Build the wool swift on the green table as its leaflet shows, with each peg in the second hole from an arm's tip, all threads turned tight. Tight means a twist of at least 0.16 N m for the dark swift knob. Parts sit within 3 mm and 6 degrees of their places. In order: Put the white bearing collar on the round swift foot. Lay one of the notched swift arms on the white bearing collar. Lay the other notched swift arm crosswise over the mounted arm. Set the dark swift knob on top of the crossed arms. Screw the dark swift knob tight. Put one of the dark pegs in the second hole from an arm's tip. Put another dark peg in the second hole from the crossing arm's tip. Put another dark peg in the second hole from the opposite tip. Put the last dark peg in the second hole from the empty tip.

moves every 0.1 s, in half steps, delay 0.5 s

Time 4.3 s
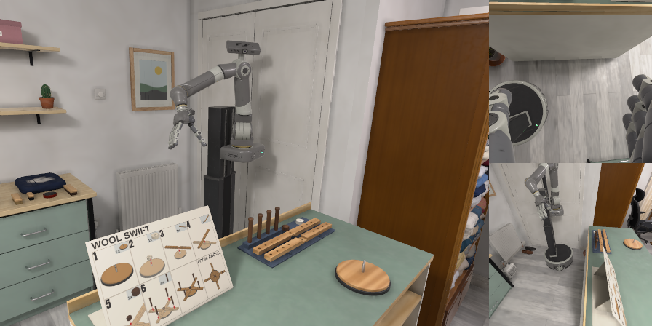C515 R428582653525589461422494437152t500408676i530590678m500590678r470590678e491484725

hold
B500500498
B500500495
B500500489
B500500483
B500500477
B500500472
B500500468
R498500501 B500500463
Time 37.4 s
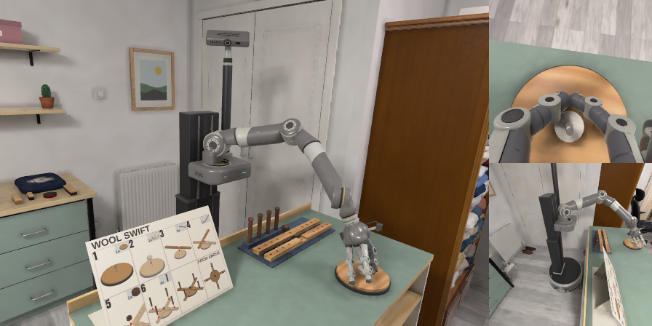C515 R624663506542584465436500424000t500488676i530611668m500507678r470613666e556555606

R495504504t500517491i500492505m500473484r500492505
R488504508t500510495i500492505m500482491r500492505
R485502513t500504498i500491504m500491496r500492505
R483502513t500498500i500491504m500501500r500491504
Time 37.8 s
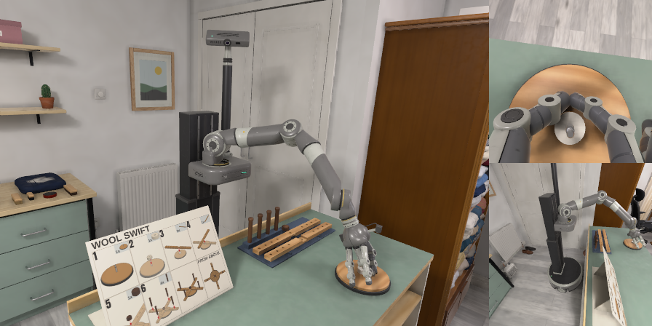C515 R624663506542584465435500424000t500488675i530608670m500507677r470610668e556555606

R477504515t500508496i500498501m500487493r500499500
R473504521t500517492i500502499m500474485
R467504524t500523489i500502499m500468480r500498501
R464504525i500499500r500496502
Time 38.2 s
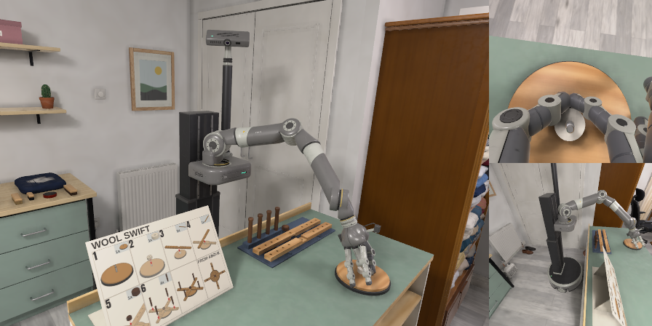C515 R623663507542583464436500424000t500488674i530599675m500506677r470602673e556553606

R464504525m500469481r500495502
R464504525
R464504525t500521490i500499500m500468481r500495502
R464504527r500495503
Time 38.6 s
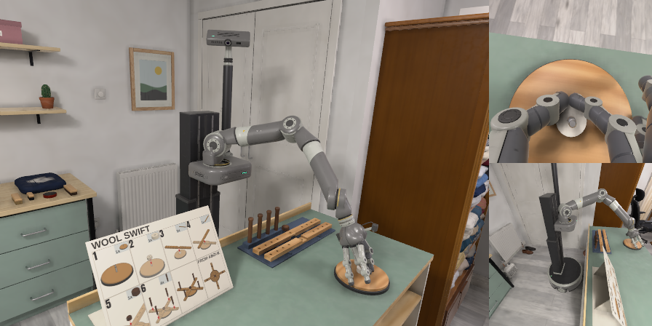C515 R621663509543583464436500423000t500488674i530597675m500506677r470601673e555549607

R466504525
R466504525t500522490m500467480
R471504521r500496502
Rr500497501
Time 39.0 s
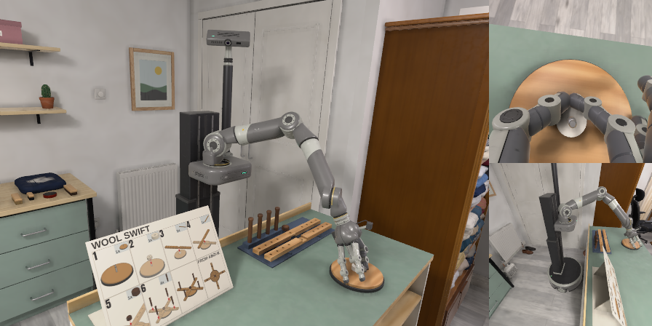C515 R617663512543583464436500423000t500489674i530595676m500506677r470600674e554545608

hold
R483506511r500496502
Rr500495502
hold
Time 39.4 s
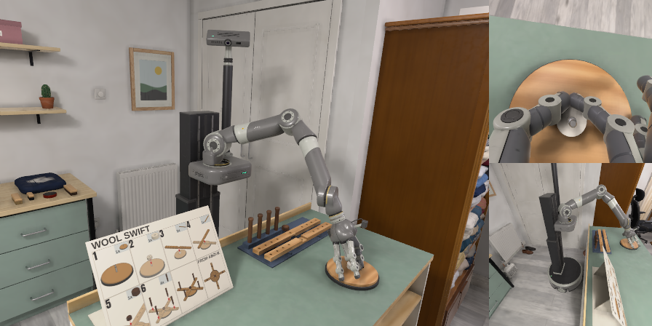C515 R614663515542583464436499423000t500489675i530595676m500506678r470600674e553542609

R489504505
R496504501
R499490498
R501470498
R501454498
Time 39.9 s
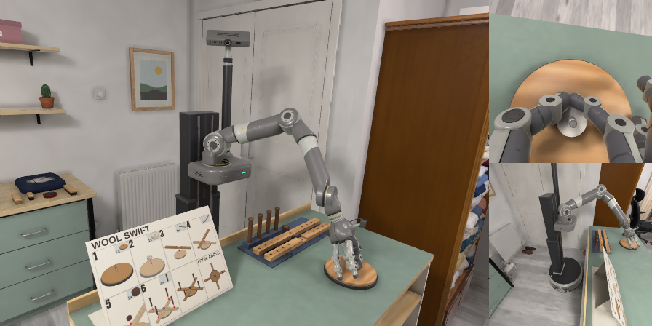C515 R614663515542583464436499423000t500489675i530595676m500506678r470599674e553542609

R500448500
R500456500e497480518
R500470500
R502482499
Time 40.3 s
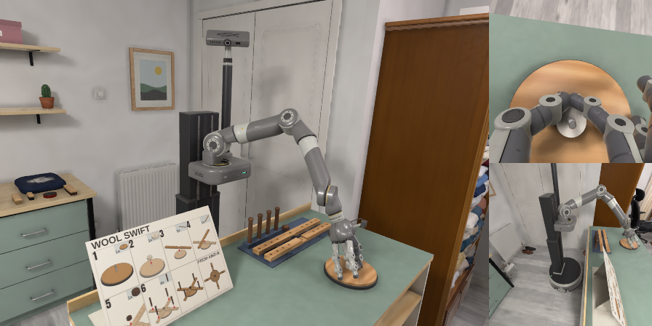C515 R614662514541584464436499424000t500490675i530595676m500506678r470596675e553541610

R499492498
hold
Rt500515493i500493503m500475486r500492503
Rt500509495i500491503m500489494r500491503
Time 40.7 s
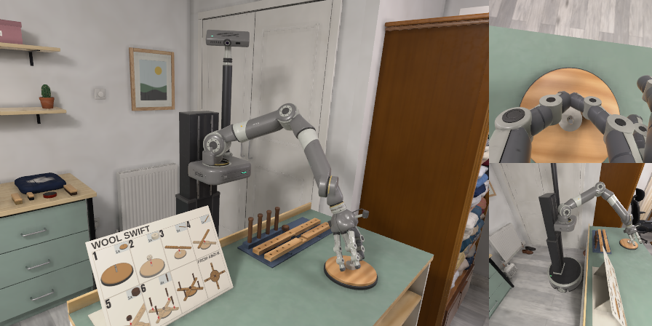C515 R614652514542584465435500424000t500490675i530595676m500506678r470595676e552537613

Rt500503498m500491495r500493503
Rt500483506i500498501m500514504r500498501
Rt500448510i500502500m500553509r500502500
Rt500426503i500504499m500579502r500503499
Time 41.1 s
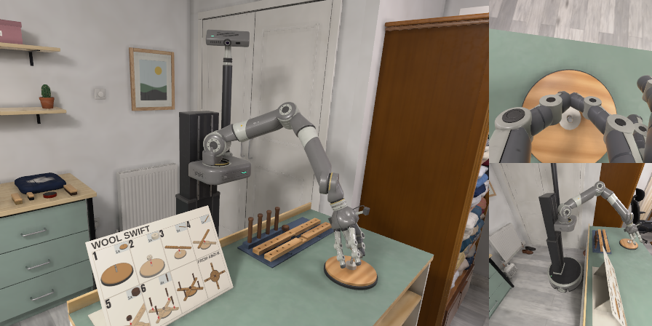C515 R614650514542584465436500424000t500490675i530595676m500506678r470595676e552536613

Rt500439499m500564498r500503499
Rt500461493
Rt500477492i500501500m500517494
Rt500485494
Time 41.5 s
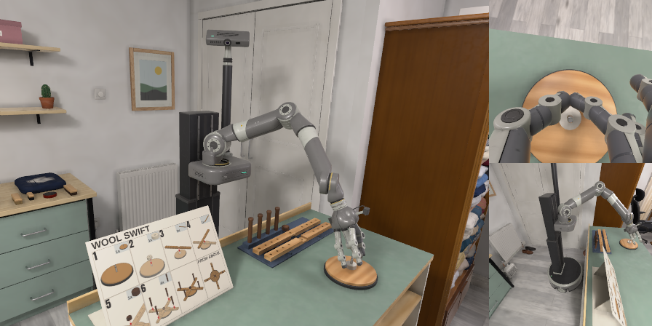C515 R614650514542584465436500424005t500483678i530587679m500512680r470587679e552536613

Rt500493496i500498500m500505497r500499500
R500492500502498501500t500506498i500490500m500493499r500491500
R498480501502494501500t500511499i500488500m500489499r500488500
R492462502503488503500t500510499i500489500m500490499r500489500
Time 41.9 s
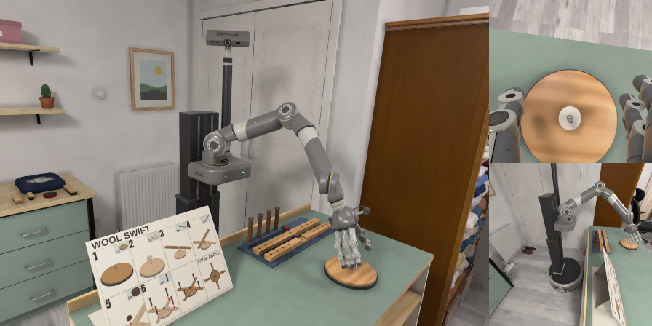C515 R614650514542584465436500424144t500417681i530590678m500584682r470590678e552536613

R485446506504480507500t500509499i500489499m500490499r500489499
R475440516505474509500t500508500i500489500m500489500r500489500
R462446526507470510500t500508500i500488500m500488500r500489500
R453458531507468510500t500507500i500487500m500488500r500488500
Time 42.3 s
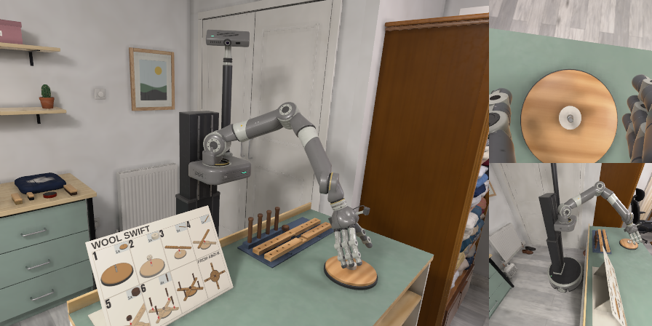C515 R614649514542584466437500423150t500412677i530584678m500585679r470585679e551535613

R449470534508468512500t500507500i500488500m500489500r500488500
R452482537506466513500t500508500i500488500m500488500r500488500
R453488539504466513500t500509500i500488500m500488500r500488500
R453492539504468513500t500510500i500488500m500488500r500488500e484480503
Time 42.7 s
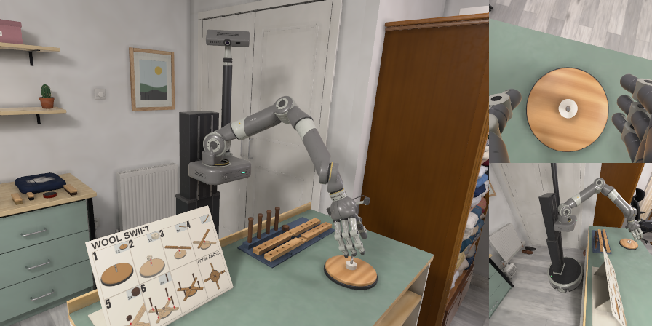C515 R610638517542587475450499413125t500423676i530570678m500572678r470570678e545525612

R455496538504468513500t500510500i500488500m500488500r500488500
R457500540505466515500t500511500i500488500m500488500r500488500
R457500540503466516500t500511500i500488500m500488500r500488500
R457502540500468515500t500510500i500488500m500488500r500488500
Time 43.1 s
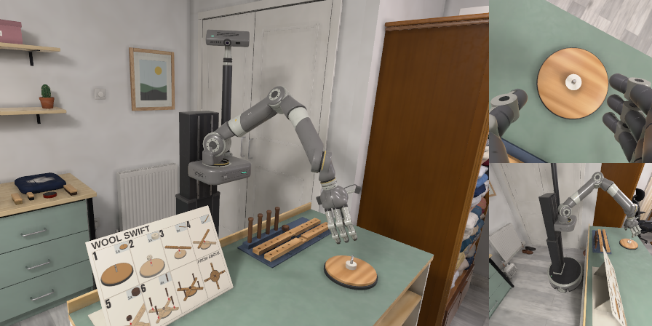C515 R599632525539591488473499404103t500431676i530555678m500557678r470556678e538516611

R460502541500466513500t500511500i500495500m500489500r500495500
R458504542500466515500t500511500i500495500m500495500r500495500
R457506540500468515500t500512500m500496500r500497500
R458508542498468513500t500512500
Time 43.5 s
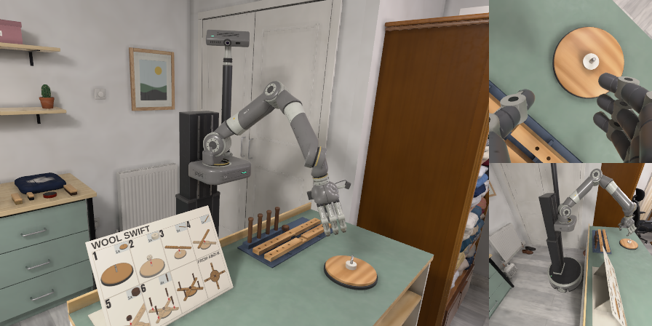C515 R589631534531595499498500400078t500442676i530541678m500543678r470542678e534512612

R459510543496466514500t500501499r500499500
R459514545496466514500t500506498i500496499m500496499r500496499
R457520546495468512500t500505500i500499500m500500499r500499500e495488526
R459534543495468512500t500508499i500497499m500497499r500497499
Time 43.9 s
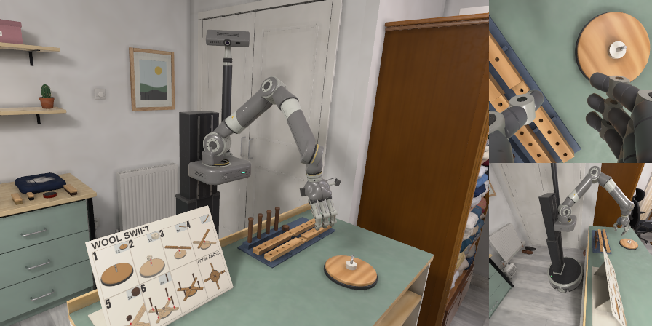C515 R579632543521598505523499403055t500454676i530533678m500533678r470534678e531508615

R462548540493468512500t500514497i500494499m500494499r500494499
R471558529493472510500t500502500i500502500m500501500r500501500
R484562517494476508500i500503501m500503501
R492556509495482506500
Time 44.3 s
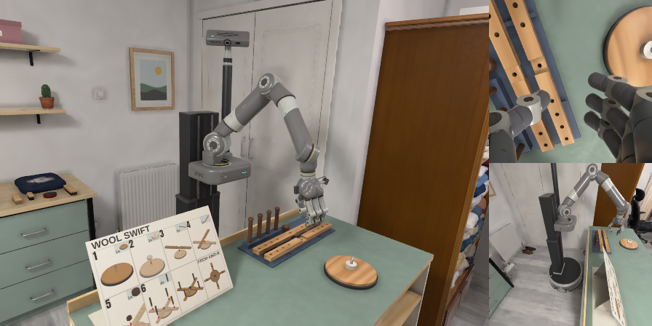C515 R569634553511599505547499412045t500461675i530530678m500530678r470530678e528504620

R499540502
R498522501500498500500
hold
R500502500500500500500
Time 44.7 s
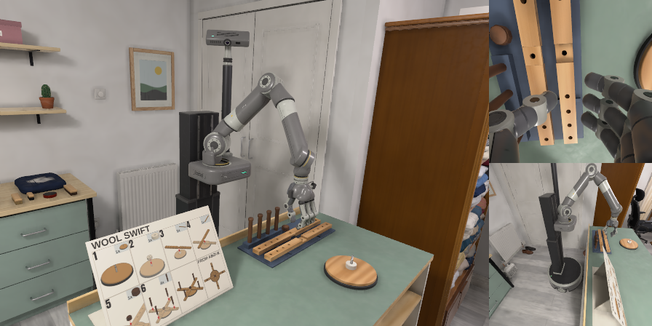C515 R562646561502600501566500425033t500470674i530528677m500527677r470528677e531506621

hold
hold
R502506499
R502516499
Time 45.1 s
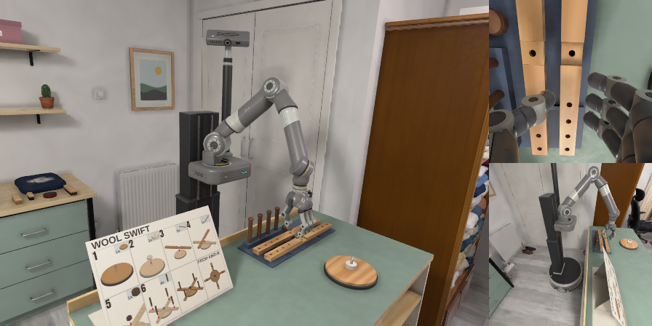C515 R561653561500600500571500429040t500467675i530530678m500531678r470531678e534509619

R501528498
R501536498498500501500
R501536498
R500532500
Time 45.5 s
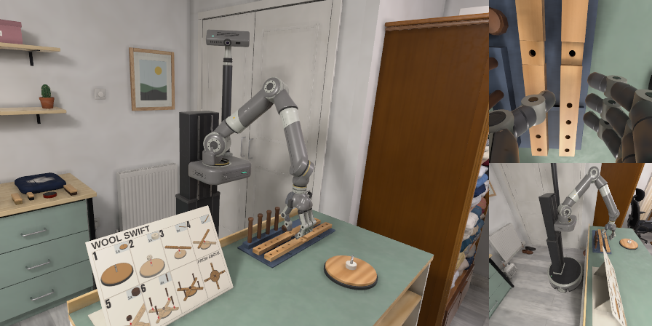C515 R561654561500600500571500429040t500467675i530530678m500531678r470531678e534510619

R500528500
R500524500
R498516501
hold
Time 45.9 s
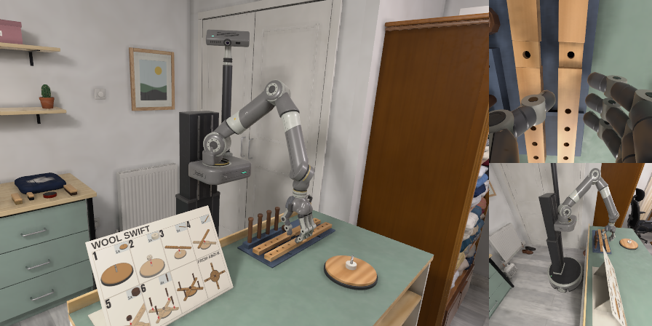C515 R562660561500600500571500429040t500467675i530530678m500531678r470531678e538514617

R500500500
hold
Ri500499500m500499500
Rt500504500i500495500m500495500r500496500
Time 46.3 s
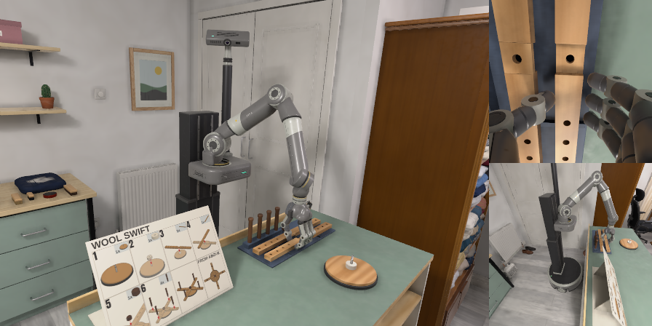C515 R562666561499600500571500429040t500467676i530530678m500531678r470531678e540517614

hold
Rt500499500i500495500m500495500r500496500
Ri500495500m500495500r500496500
Ri500499500m500500499r500496500
Rm500501500r500496500
Rr500496500
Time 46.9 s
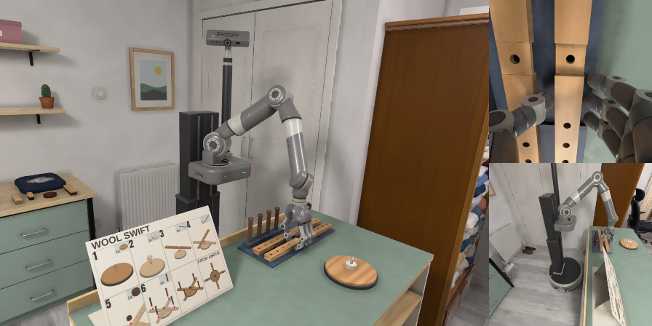C515 R562667561500600499571500429037t500468676i530528678m500528678r470529678e540517614

Rt500501500i500499500m500500501r500501500
Rt500510498i500494499m500495499r500496499
Rt500519494i500489497m500490497r500492497
Rt500523492i500488496m500488496r500488496
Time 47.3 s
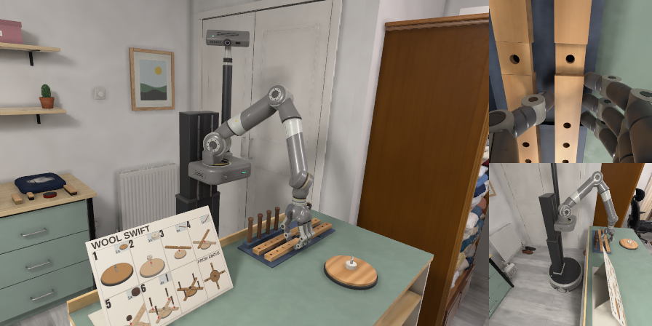C515 R562667561500600499571500429035t500467676i530525678m500525678r470525678e540517614

Ri500488496
R500492500t500521493i500486496m500488497r500487496e500498508
R500480500e496490514
R503470495e493486512
R507466490
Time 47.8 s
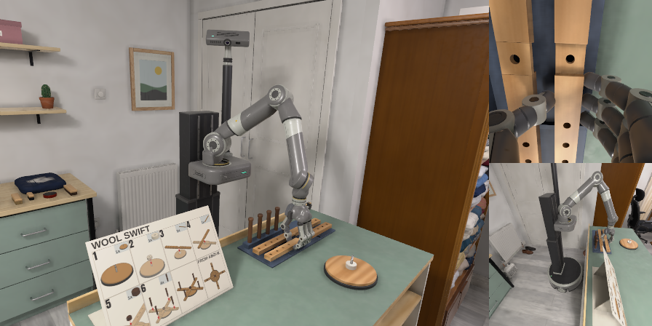C515 R562667561500600499571500429031t500469675i530523678m500524678r470524678e540517614

R517464474
R531462456
R543464440
R553468426
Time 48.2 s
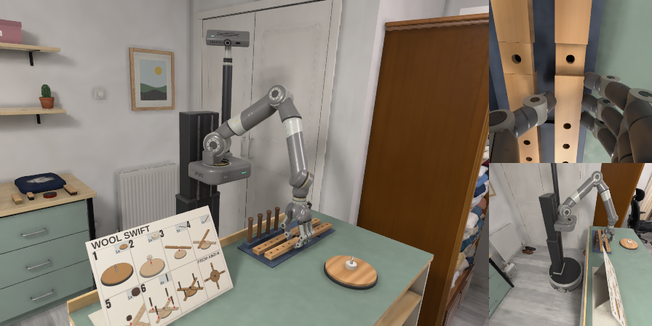C515 R562664561500600499571500430030t500470675i530523678m500523678r470523677e539515616

R559476418502502499500
R560482414
R560486414499502498500e522558454
R561486415
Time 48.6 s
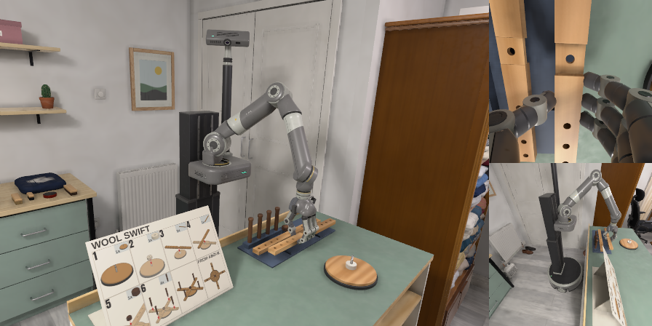C515 R567656553500600499571500430030t500470675i530523678m500523678r470523677e539516615

R559484418
R560482420
R552480428
R542480444
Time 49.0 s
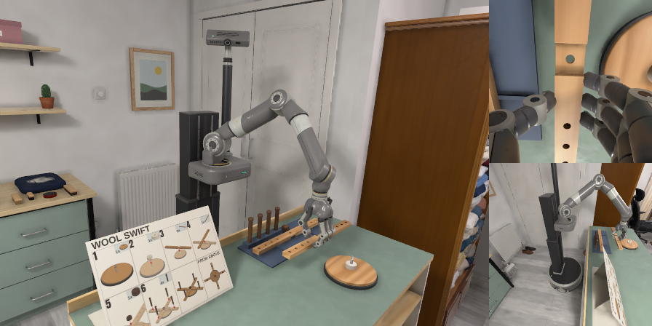C515 R580651535499600500570501429030t500470675i530523678m500523678r470523677e544527605

R532482459
R520490475
R511502486
R505514494
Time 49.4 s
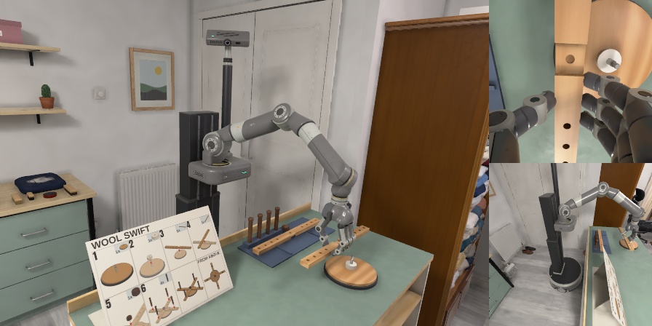C515 R592648519499600500570501428030t500470675i530523678m500523678r470523677e546539596

R502514499
hold
R498500501
hold
